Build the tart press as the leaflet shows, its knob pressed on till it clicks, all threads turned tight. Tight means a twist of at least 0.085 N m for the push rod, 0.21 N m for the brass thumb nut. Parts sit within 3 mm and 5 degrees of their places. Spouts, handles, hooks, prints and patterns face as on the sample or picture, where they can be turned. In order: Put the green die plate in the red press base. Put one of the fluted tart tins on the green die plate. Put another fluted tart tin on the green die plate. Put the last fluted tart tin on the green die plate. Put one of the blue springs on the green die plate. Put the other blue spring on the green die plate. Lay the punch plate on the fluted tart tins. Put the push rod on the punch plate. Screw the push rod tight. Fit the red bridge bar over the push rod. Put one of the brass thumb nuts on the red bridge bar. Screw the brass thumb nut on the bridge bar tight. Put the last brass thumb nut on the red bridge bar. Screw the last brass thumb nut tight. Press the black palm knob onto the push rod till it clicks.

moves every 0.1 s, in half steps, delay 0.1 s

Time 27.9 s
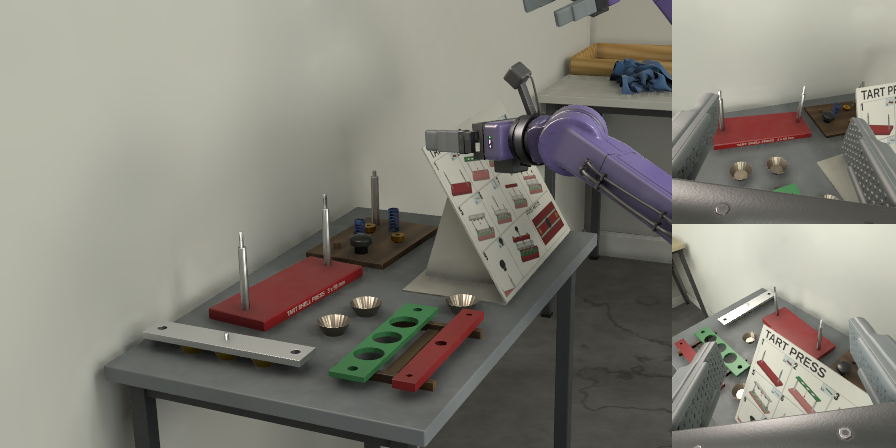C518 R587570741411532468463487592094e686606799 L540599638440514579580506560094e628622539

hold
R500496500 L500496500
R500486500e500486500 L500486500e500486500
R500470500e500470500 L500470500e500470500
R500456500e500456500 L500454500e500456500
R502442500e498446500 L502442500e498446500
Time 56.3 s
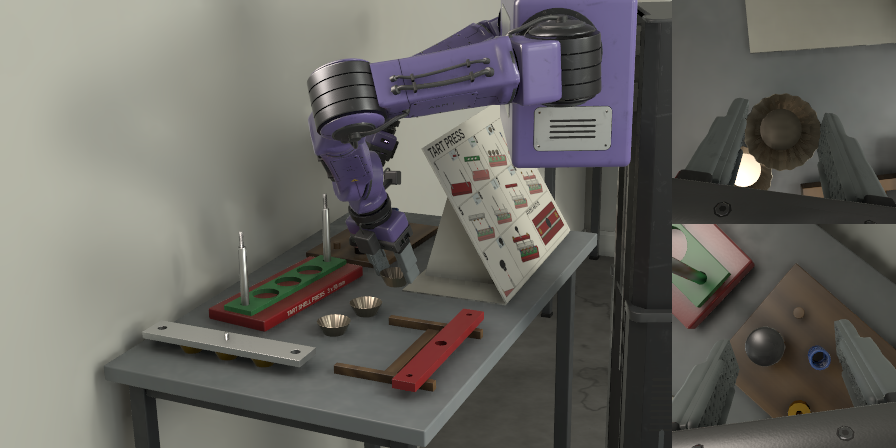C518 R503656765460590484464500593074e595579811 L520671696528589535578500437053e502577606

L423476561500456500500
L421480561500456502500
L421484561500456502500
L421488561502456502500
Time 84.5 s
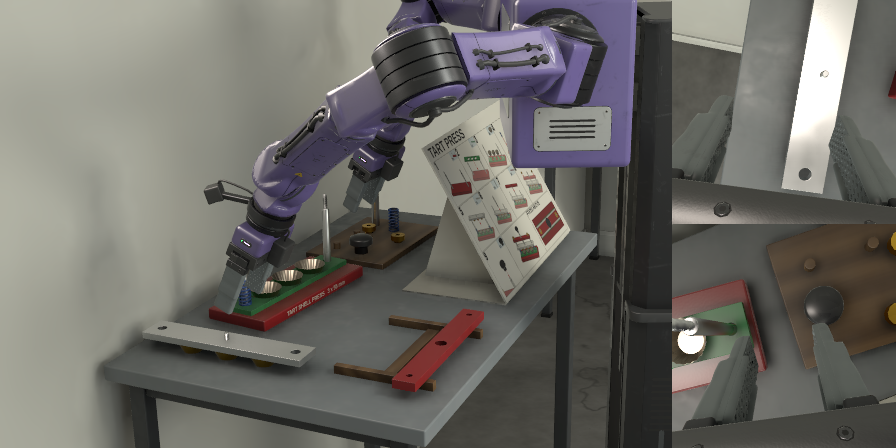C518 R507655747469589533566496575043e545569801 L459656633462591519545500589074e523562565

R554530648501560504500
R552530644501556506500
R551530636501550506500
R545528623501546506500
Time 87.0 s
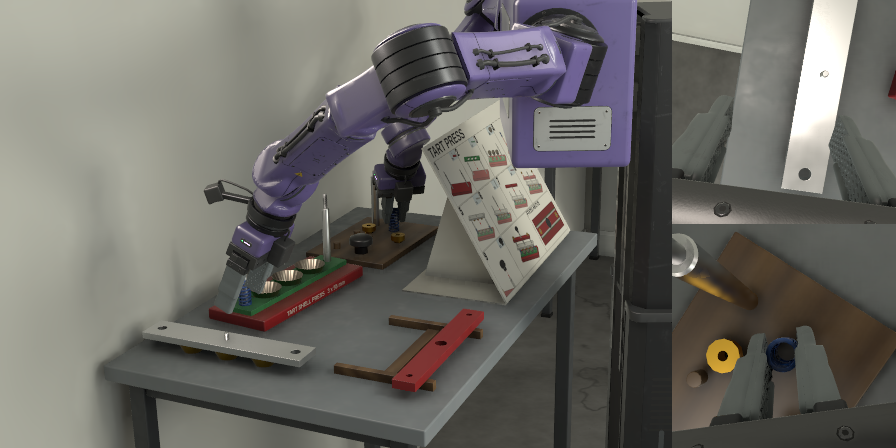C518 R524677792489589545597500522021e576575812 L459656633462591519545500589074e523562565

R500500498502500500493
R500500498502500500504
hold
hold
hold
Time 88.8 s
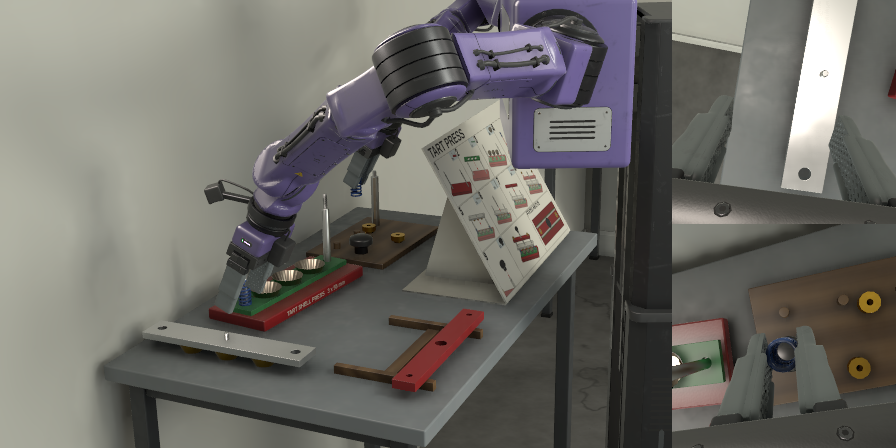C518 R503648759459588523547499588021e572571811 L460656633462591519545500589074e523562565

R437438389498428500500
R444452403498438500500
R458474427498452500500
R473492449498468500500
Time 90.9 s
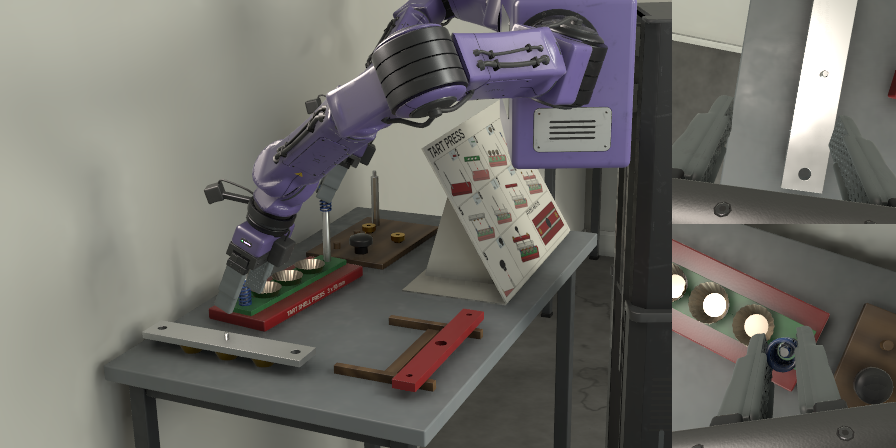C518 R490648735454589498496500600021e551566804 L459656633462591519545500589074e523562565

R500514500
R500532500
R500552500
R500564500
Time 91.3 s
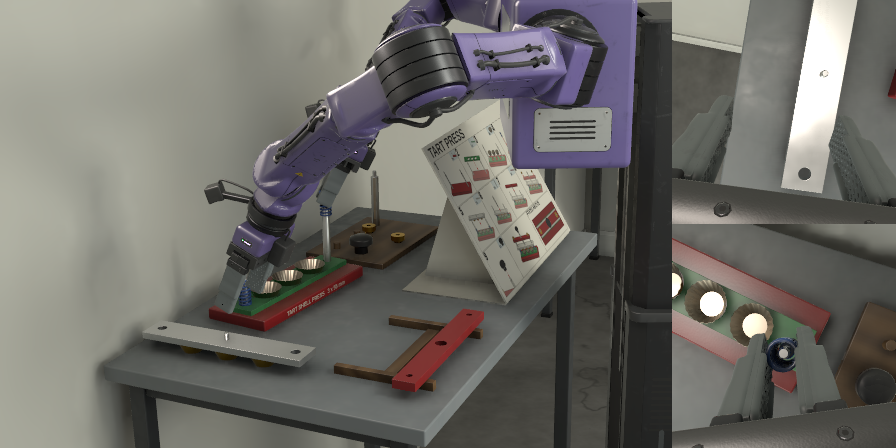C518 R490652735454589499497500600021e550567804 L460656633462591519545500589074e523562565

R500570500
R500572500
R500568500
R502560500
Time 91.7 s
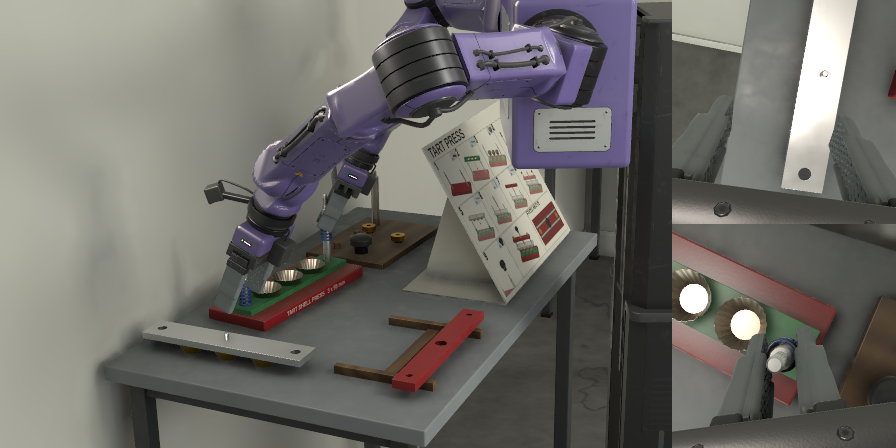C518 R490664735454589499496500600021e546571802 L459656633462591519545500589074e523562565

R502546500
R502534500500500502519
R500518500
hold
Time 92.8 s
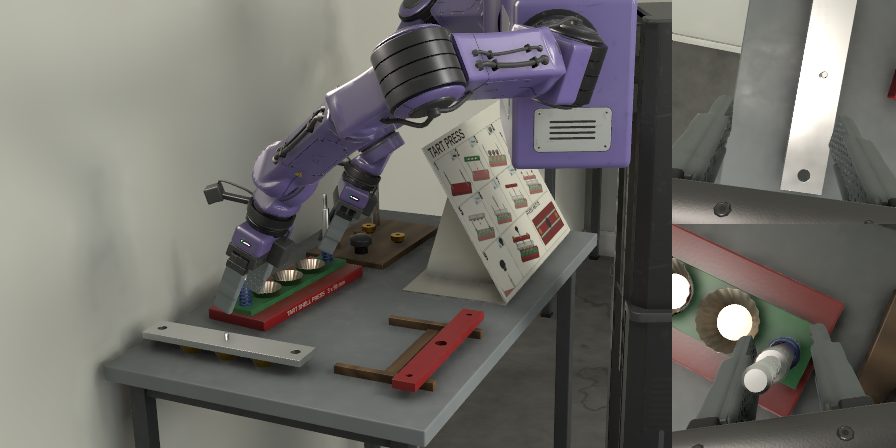C518 R490671735453588499496500600040e543576800 L459656634462591519545500589074e523562565

R513452504499492494500 L468542563501500504500
R530458510500480488500 L465552571503500504500
R549464520500468482500 L467556569503500506500
R558470545503456475500 L476552550
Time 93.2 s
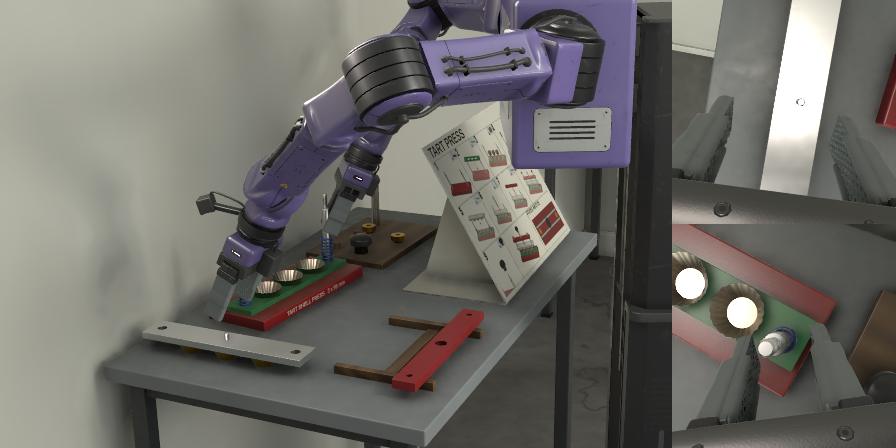C518 R493663736457590496489500599040e547571803 L453664645461590520545500589074e514566575

R560472571505450475500 L486542530
R550474602509444477500 L496526513
R541476626509442479500 L499512504
R535476643511440478500
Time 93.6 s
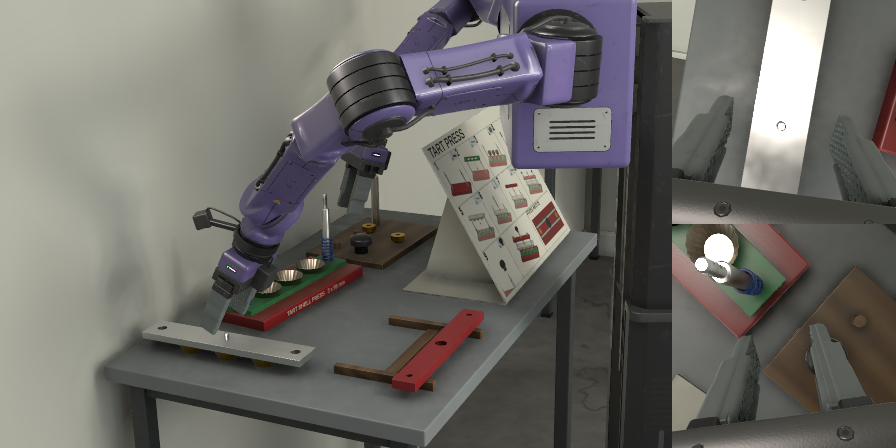C518 R502658750472595489460500592040e566568810 L451671650460589520545500589074e510572582

R538478648513438478500
R541478652517434478500e593542498
R543478654519434479500e570524495
R540478648520438481500e550514493
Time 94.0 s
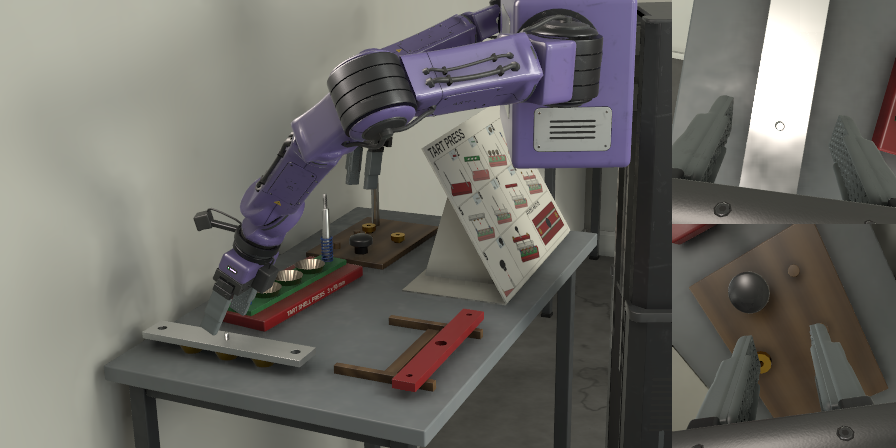C518 R508654775488599489429499571040e588576812 L451671650459589520545500589074e509572582

R537480636520446485500
R527482609517456490500
R519488580513468492500
R510492547509482495500
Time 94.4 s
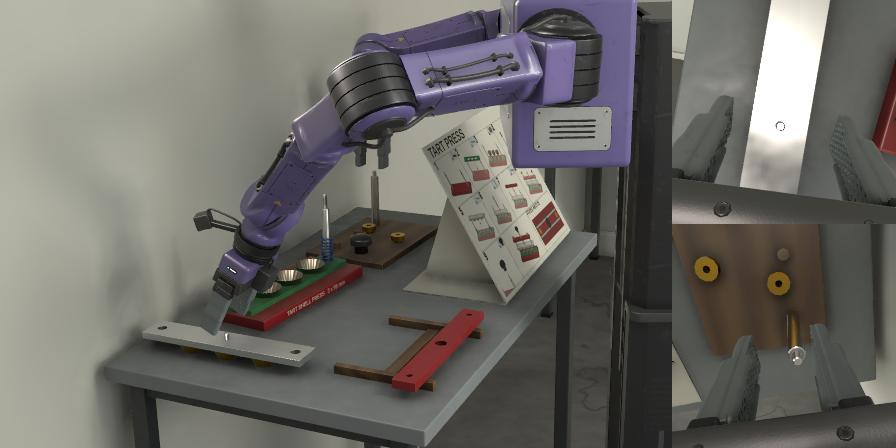C518 R514650797498600497411499545040e596579811 L451671650459589520545500589074e509572582

R505496524
hold
hold
hold
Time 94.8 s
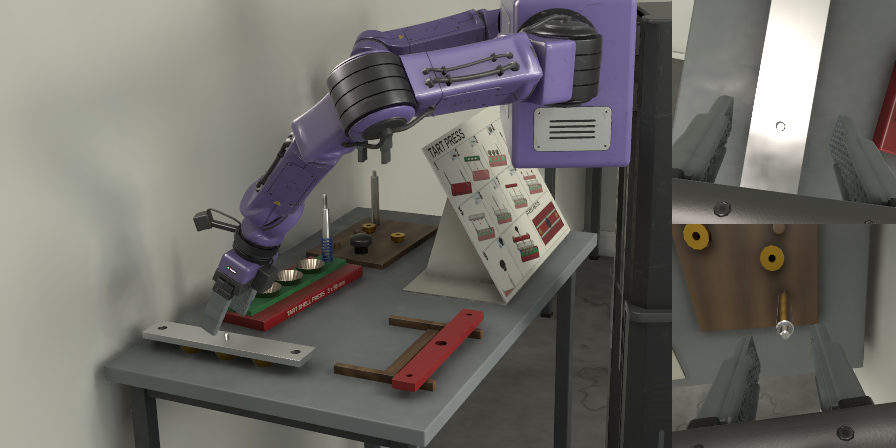C518 R515650801500600500408500540040e597579810 L451671650459589520545500589074e509572582

L498516500
L498534500
L498550500
L500554500
L500550500
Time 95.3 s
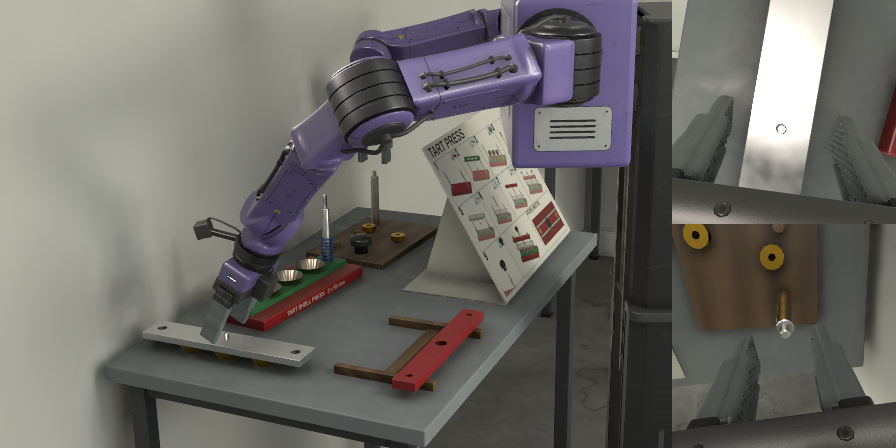C518 R515650801500600500408500540040e597579810 L451676650459589520545500589074e509575584

L500540500
R500500500 L500524500
hold
hold
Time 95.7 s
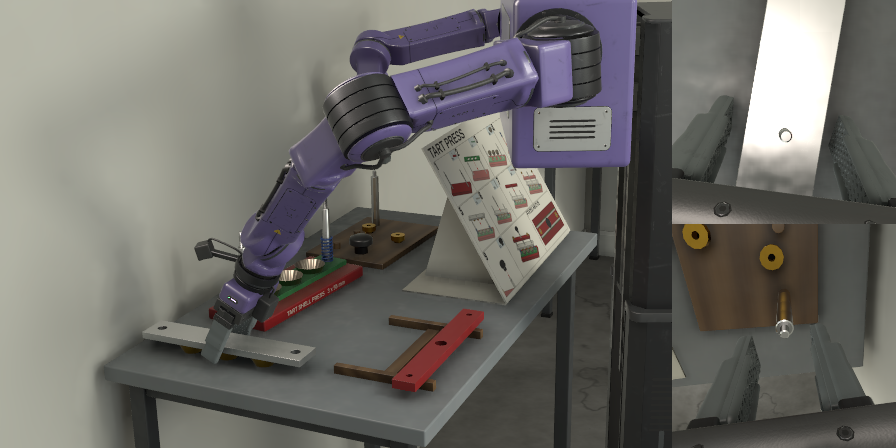C518 R515650801500600500408500540040e597579810 L451683650459589520545500589074e508580586

L500500500500500500460
L502500498500500500460
L500500498500500500460
L500502498500500500490
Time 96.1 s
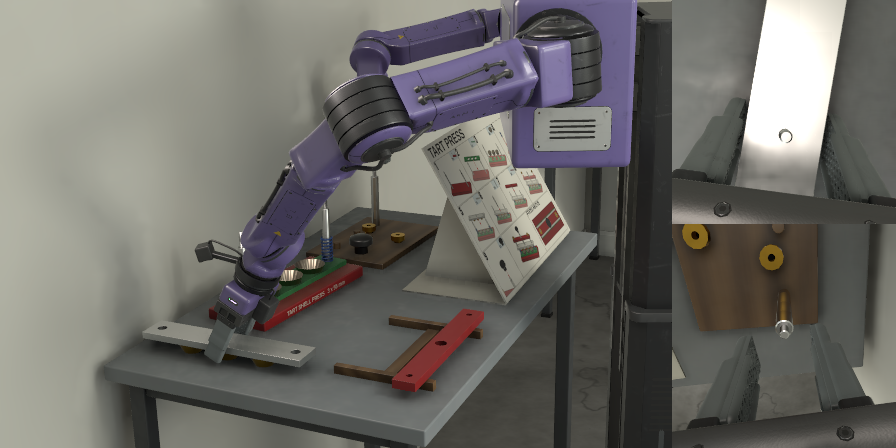C518 R515650801500600500408500540040e597579811 L451683650459589520545500589051e508580586

L500502500500500500490
L500502500500500500490
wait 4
L500486500500504500500
L500468500500510500500
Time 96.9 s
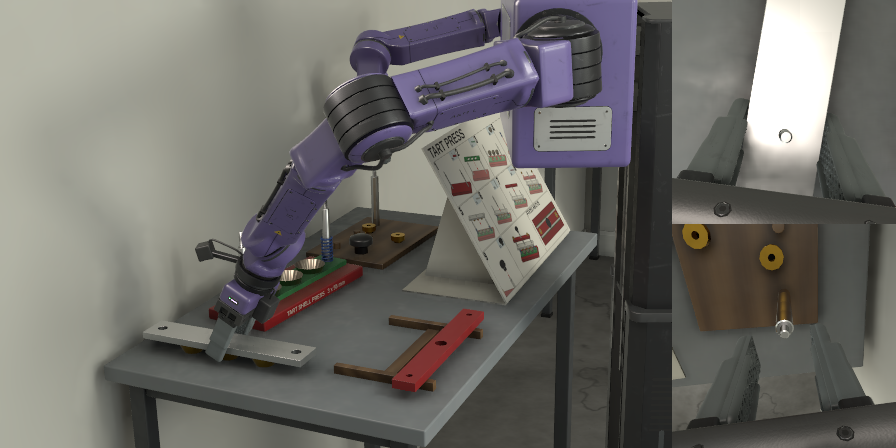C518 R515650801500600500408500540040e597579811 L451683650459589520545500589052e508580586

L500446502500518500500
L501430506500526500500
L505416507500532502500
L505412507500538502500e513446476
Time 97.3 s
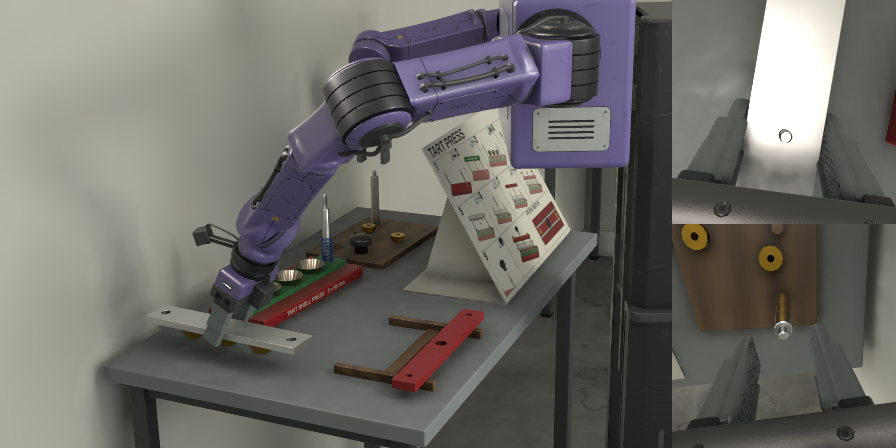C518 R515650801500600500408500540040e597579811 L451676650463589525555500583052e509574584

Re498498500 L505406509502542502500
L506406511502544500500
L508402515502546502500
L510404517500546502500
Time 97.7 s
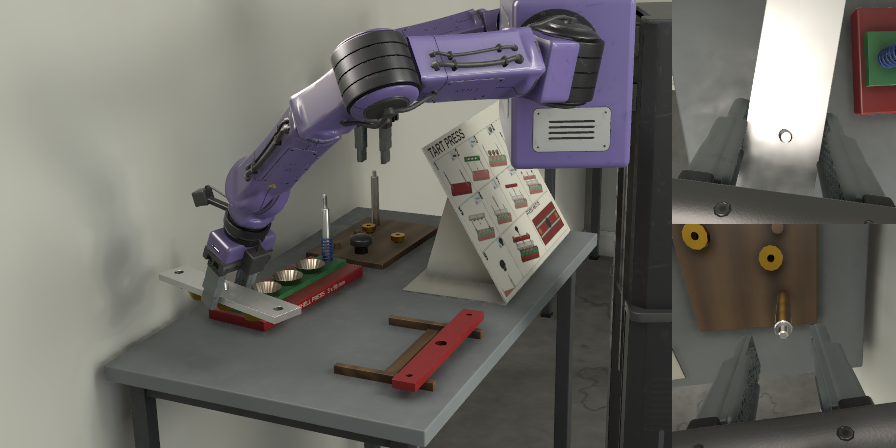C518 R515650801500600500408500540040e597579811 L452663651469589532572500569052e511565580

L513406520500546502500
L515406524502546502500
L520408530502546500500
L523412535502546500500
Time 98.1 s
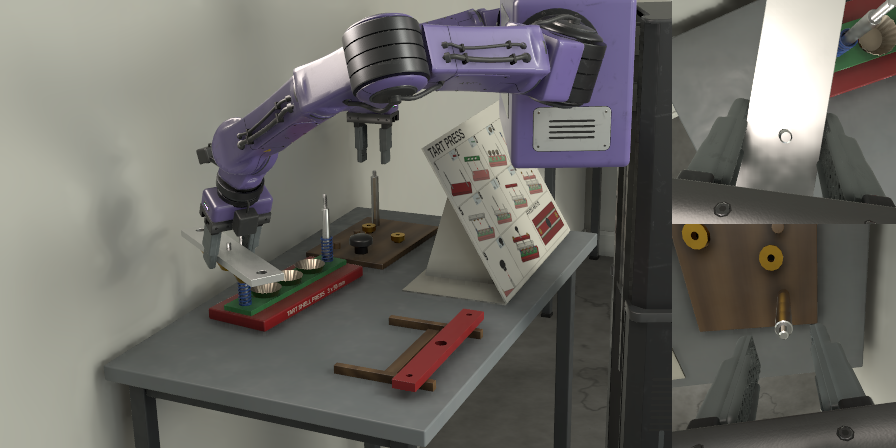C518 R515650801500600500408500540040e597579811 L455646655481589540590500544052e514560576

L530418544502546502500
L535430554502546502500
L543448565502544502500
L546468571500544500500
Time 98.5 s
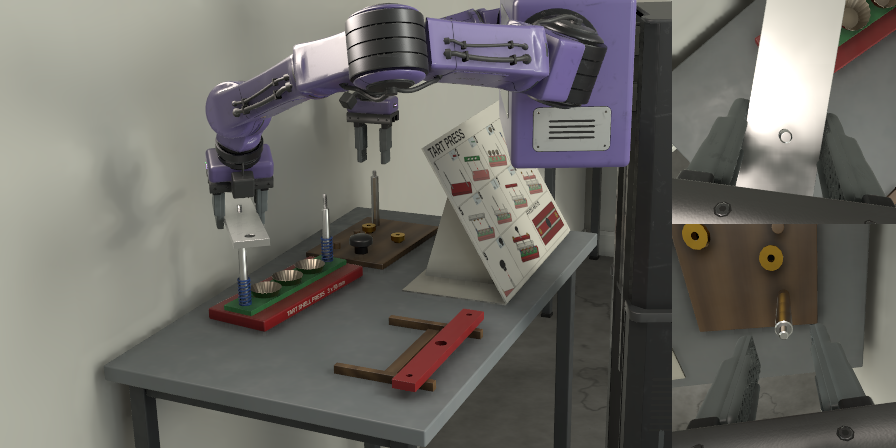C518 R515650801500600500408500540040e597579811 L460634663492589545599500517052e514557576

L550490574500544500500
L550506574500546500500
L550516572502546500500
L550520570502546500500
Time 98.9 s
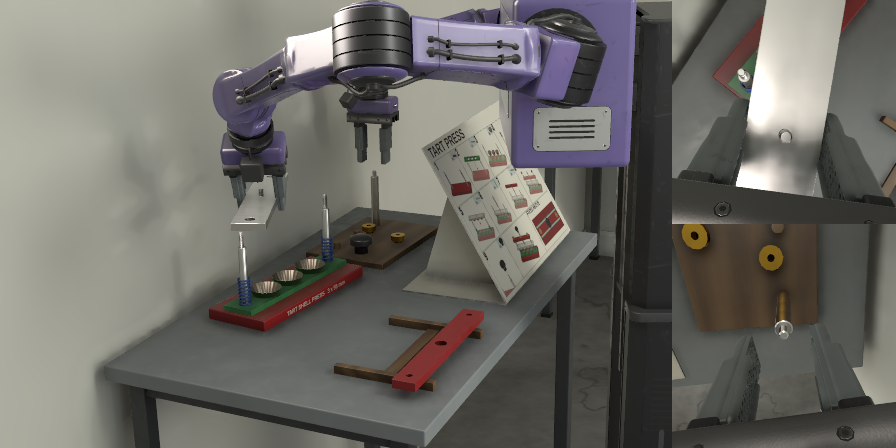C518 R515650801500600500408500540040e597579811 L468633676505589545599500489052e510557584

L550524568502544500500
L547526566500544502500
L545530563500542502500
L540532555500540500500
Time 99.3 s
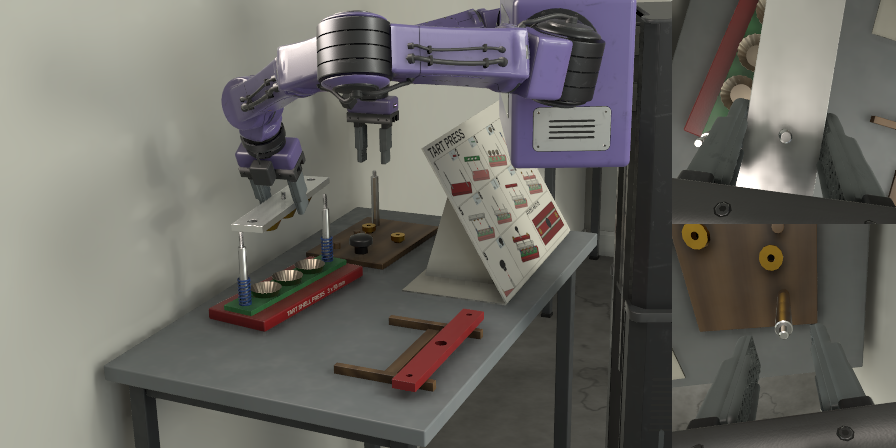C518 R515650801500600500408500540040e597579811 L476638688517589542593500462052e505560594

L529530538502532500500
L519524524502522500500
L509512509502512500500
L504504501
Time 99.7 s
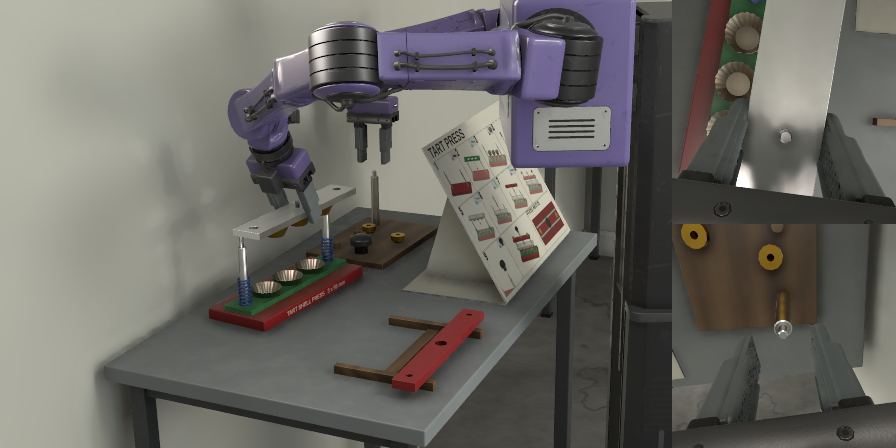C518 R515650801500600500408500540040e597579811 L481644695525589538584500446052e502565603

hold
hold
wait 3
L502492498
hold
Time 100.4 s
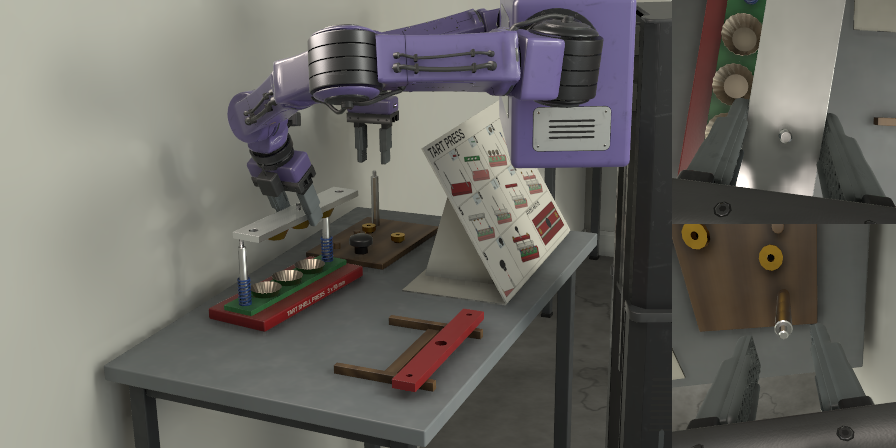C518 R515650801500600500408500540040e597579811 L481645695525589538583500445052e502566603

hold
L502494500
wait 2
L494494515500500502500
L486494532503500504500
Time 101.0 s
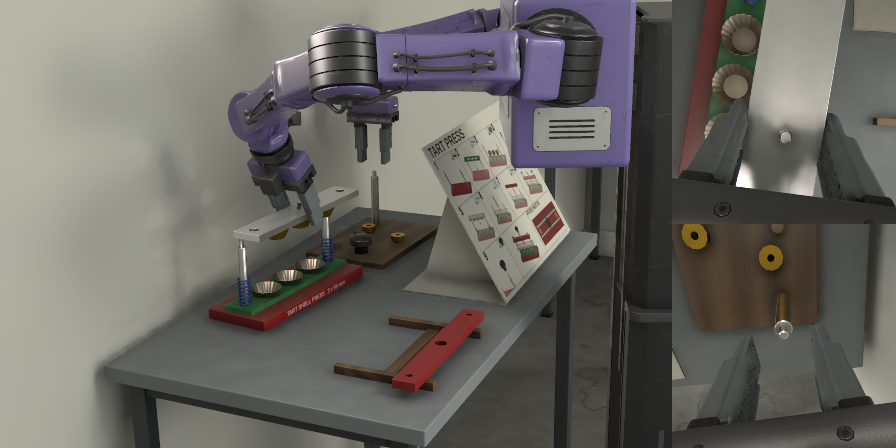C518 R515650801500600500408500540040e597579811 L481645695525589538583500445052e502566603

L475494558502500502500
L471496572500500500500
L472502574
L476508562
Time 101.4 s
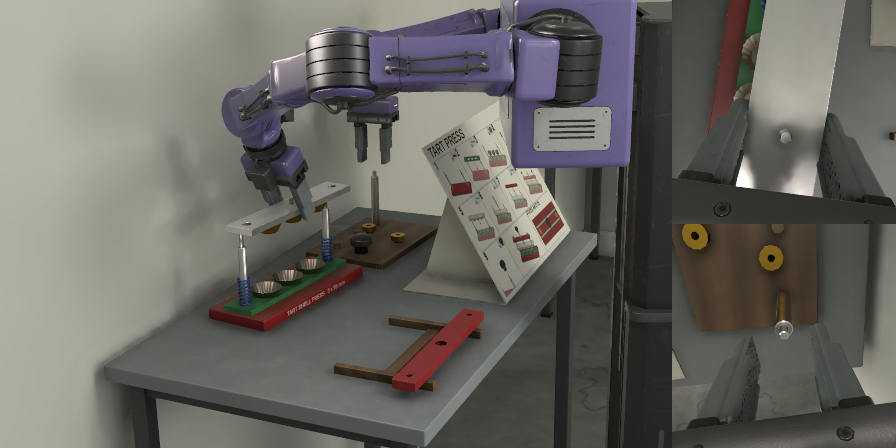C518 R515650801500600500408500540040e597579811 L477645705525589538583500445052e501568612

L485520538
L492528517
L499536504
L500534498
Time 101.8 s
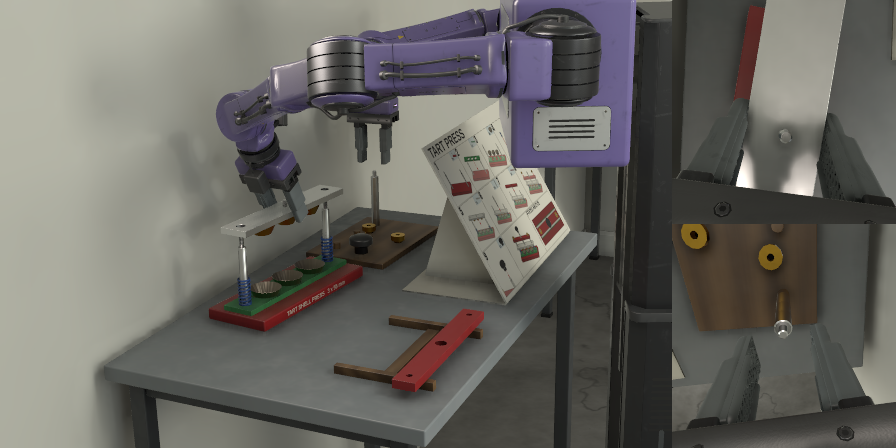C518 R515650801500600500408500540040e597579811 L475650712525589538583500445052e501572622

L500530498
L500520500
L502512500
hold
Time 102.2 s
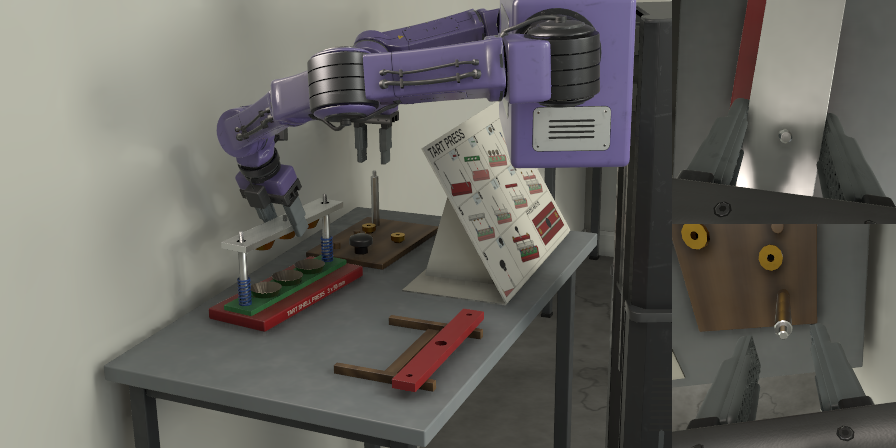C518 R515650801500600500408500540040e597579811 L474655712525589538583500445052e501576623

hold
hold
L502512498
L502530498
L502548498
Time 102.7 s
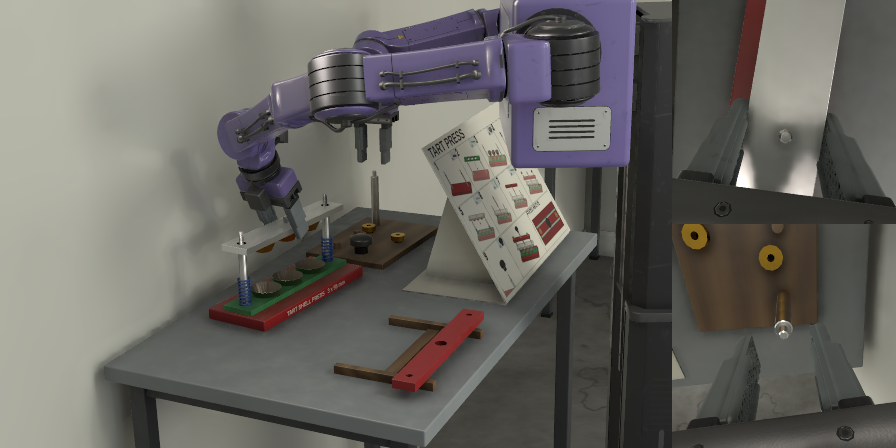C518 R515650801500600500408500540040e597579811 L474656712525589538583501445052e501577624

L500552498
L500544498
L502536500500500500514
L502520500
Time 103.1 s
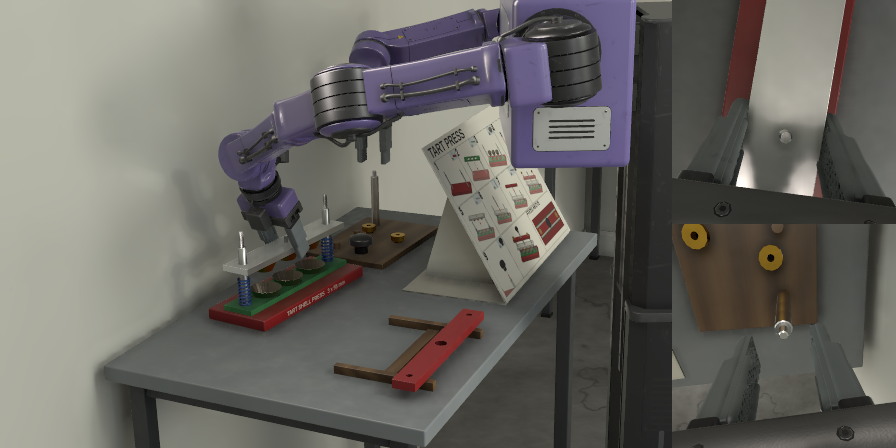C518 R515650801500600500408500540040e597579811 L474666712525589538583500445052e502583626

hold
hold
hold
hold
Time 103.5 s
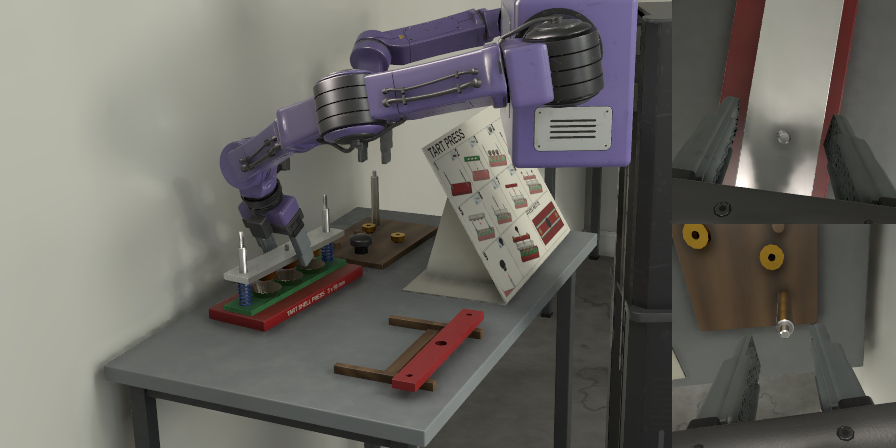C518 R515650801500600500408500540040e597579811 L475668712525589538583500445066e503584627

hold
hold
R500514500 L500482498
R500530500 L500464498
